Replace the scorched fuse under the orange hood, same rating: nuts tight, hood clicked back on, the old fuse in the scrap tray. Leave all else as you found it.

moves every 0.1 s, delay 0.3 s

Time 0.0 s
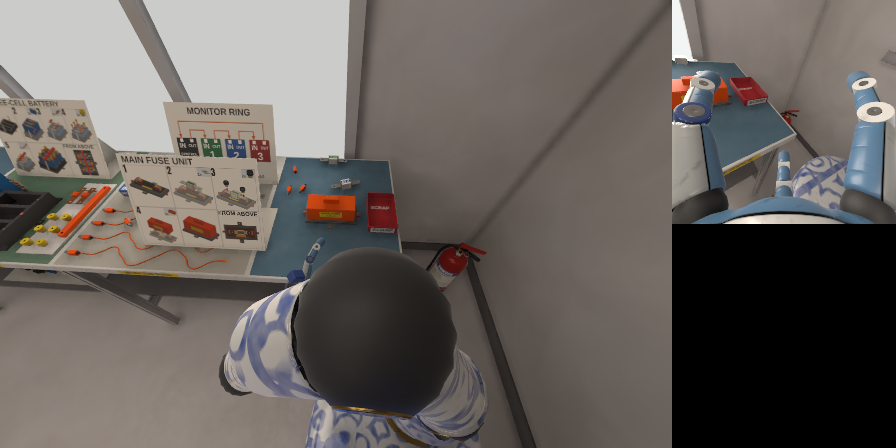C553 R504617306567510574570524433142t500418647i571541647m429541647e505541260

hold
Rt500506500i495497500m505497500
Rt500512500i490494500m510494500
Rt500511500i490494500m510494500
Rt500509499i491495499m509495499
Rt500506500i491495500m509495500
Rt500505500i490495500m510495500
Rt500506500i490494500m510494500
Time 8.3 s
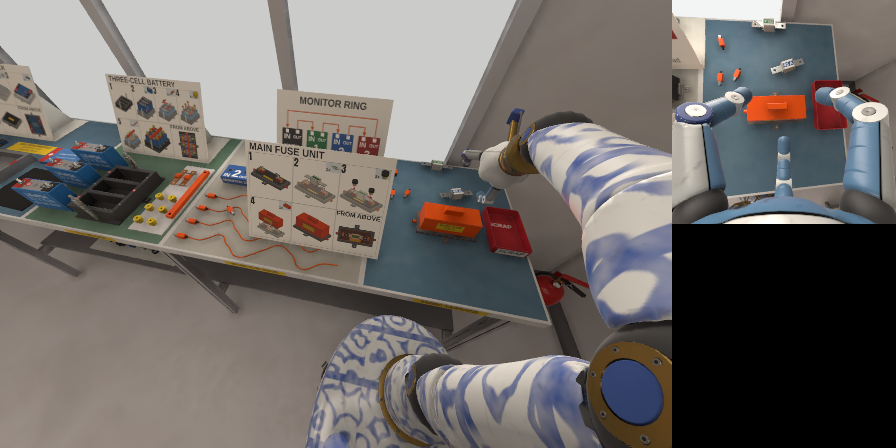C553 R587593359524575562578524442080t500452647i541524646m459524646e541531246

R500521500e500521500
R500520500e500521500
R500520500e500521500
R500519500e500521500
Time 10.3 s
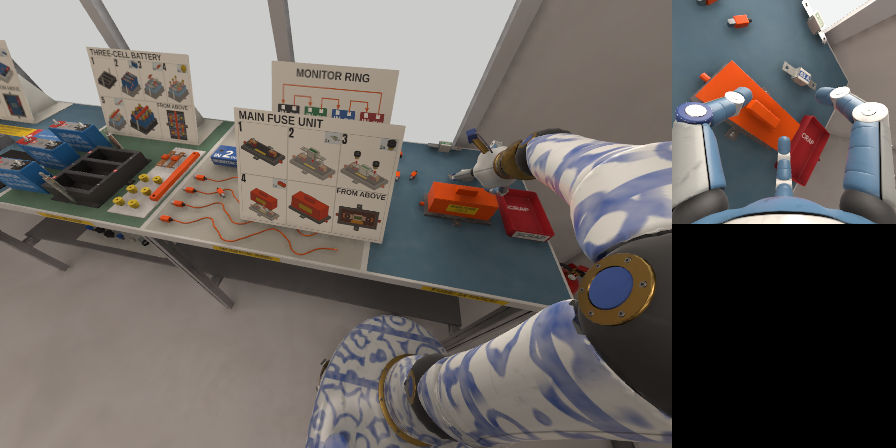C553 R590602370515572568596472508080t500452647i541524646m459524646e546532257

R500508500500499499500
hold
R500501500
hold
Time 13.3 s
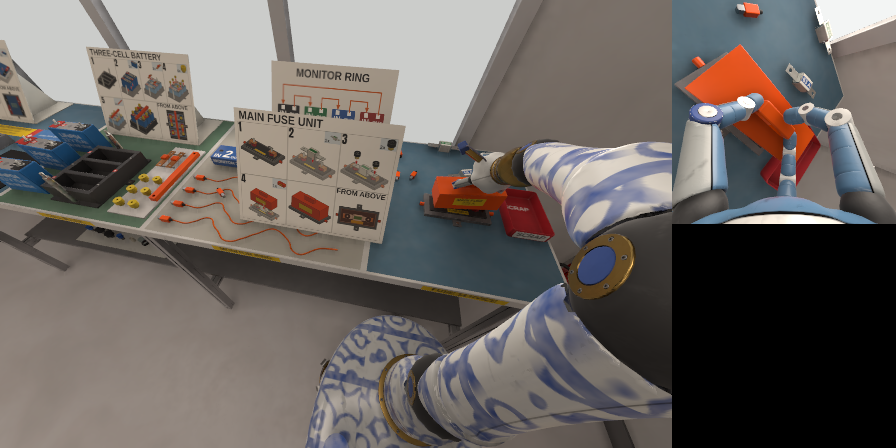C553 R590605371514571569592465518037t500465646i506505637m473525646e547532260

hold
R499499500t501525491m519466486
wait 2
R500500500t501525491m518466486
Rt501524491i501501501
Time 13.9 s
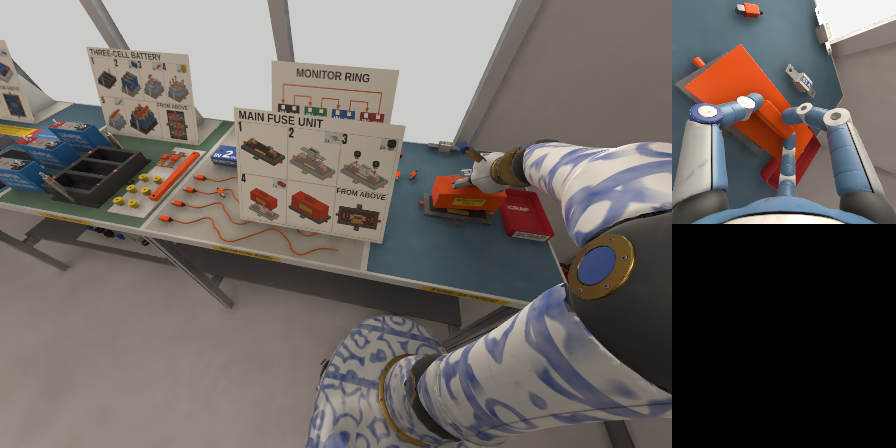C553 R590605371514571569592465518036t500465646i505503636m473524646e547532260

R500493500t501522492i503502502m515468488
R500480500t501521493i504503503m515470489
R505472494t501520494i505503503m515472490
R514472484t501520494m517474491
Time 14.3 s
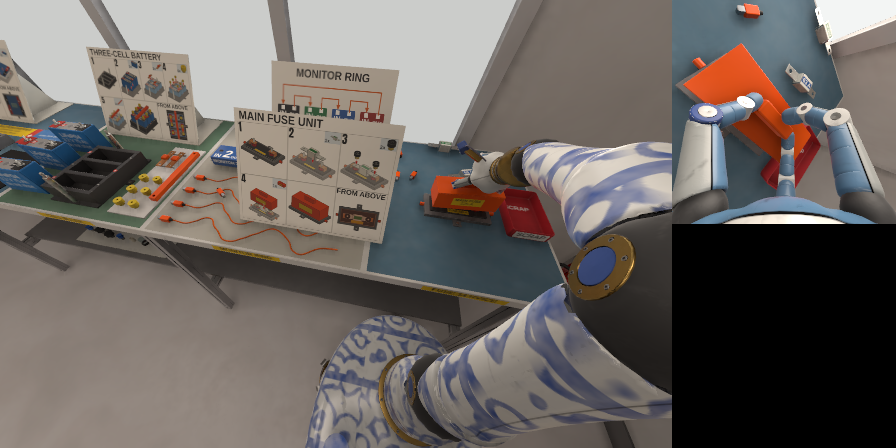C553 R590605371514571569592465518036t500465646i505503636m471523646e547532260

R523479472t501519494m518476491
R529491464t501519494
R532500460t501519494i501501500m518477491
R533502459t501519494
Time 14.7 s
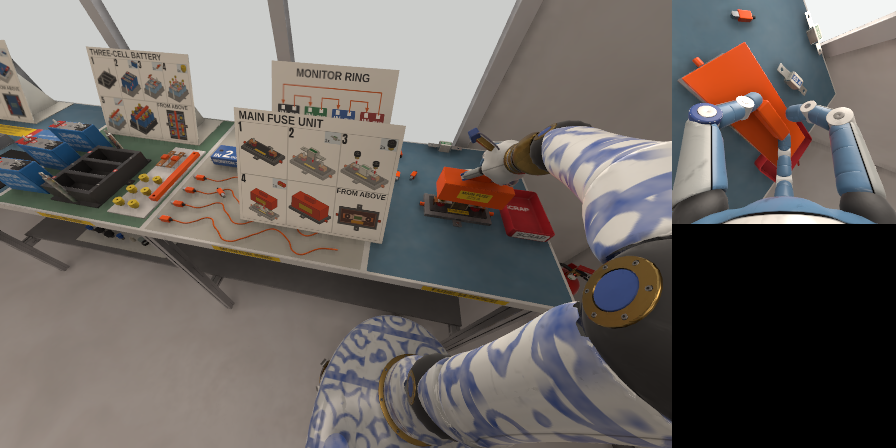C553 R593595368514571569592465518042t500464647i510506640m466520647e546532255

R532502459t501518494i501501500
R532502459
R530508461
R527520466
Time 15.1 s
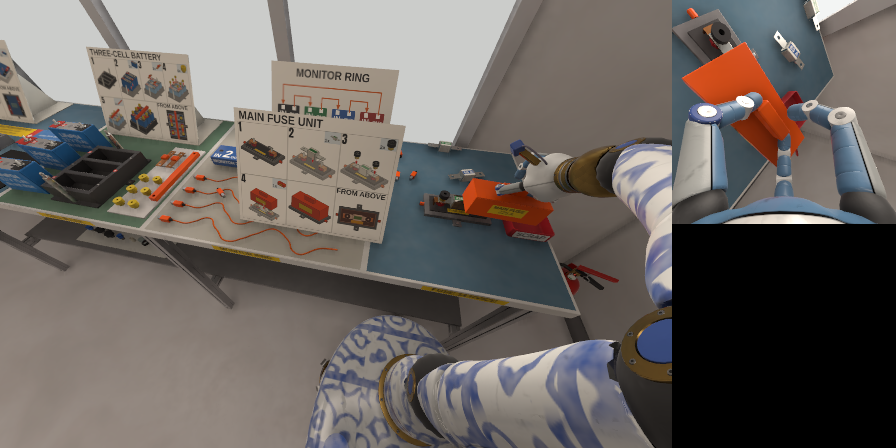C553 R606593351514570570592464518043t500464647i511507640m466520647e546532247

R519532476
R509539488
R502537496499501500500
R500528499
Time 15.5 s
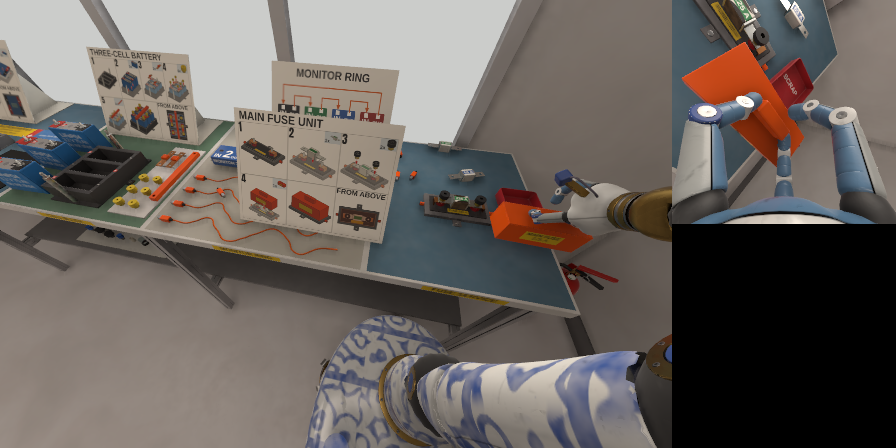C553 R620598335514570570592464518044t500464647i512507640m466520647e547532246

R500517500
hold
hold
hold
